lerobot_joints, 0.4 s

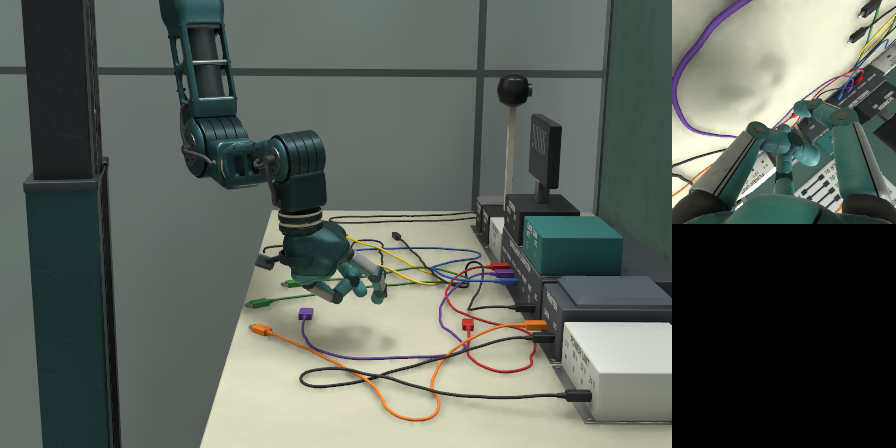R joints 68 12 90 4 -102 -93, 314 -297 58, 63 29 -72, 64 33 70, 32, tips 0 29 107, 19 11 152, -19 11 152. Torso joints 791. Base. Camera 71 -1597 480, 15 96 -23, 99 -15 1
{"j1.pos": 68.2, "j2.pos": 12.2, "j3.pos": 90.2, "j4.pos": 4.0, "j5.pos": -101.9, "j6.pos": -93.4, "grip.pos": 22, "thumb_x.pos": 0.0, "thumb_y.pos": 29.5, "thumb_z.pos": 106.8, "index_x.pos": 19.1, "index_y.pos": 11.0, "index_z.pos": 152.4, "middle_x.pos": -18.7, "middle_y.pos": 10.8, "middle_z.pos": 152.4, "t1.pos": 791.4, "forward.pos": 0.0, "left.pos": 0.0, "turn_left.pos": 0.0}

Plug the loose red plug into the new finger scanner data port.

{"j1.pos": 68.6, "j2.pos": 12.3, "j3.pos": 90.3, "j4.pos": 4.2, "j5.pos": -102.1, "j6.pos": -93.9, "grip.pos": 22, "thumb_x.pos": 0.0, "thumb_y.pos": 29.5, "thumb_z.pos": 106.7, "index_x.pos": 18.9, "index_y.pos": 11.1, "index_z.pos": 152.4, "middle_x.pos": -18.6, "middle_y.pos": 10.9, "middle_z.pos": 151.8, "t1.pos": 791.4, "forward.pos": 99.7, "left.pos": -9.8, "turn_left.pos": -11.8}
